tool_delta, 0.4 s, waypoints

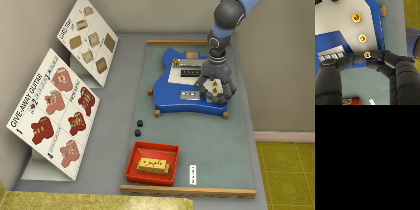R 176 849 966, 1 100 0, 89 -1 -46, 5, tips 0 -17 158, 15 15 160, -15 7 158. Base. Camera 911, -3 67 74, 100 5 0

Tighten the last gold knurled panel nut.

R501495501500500586495t500504498i500495498m500499499 B500500500
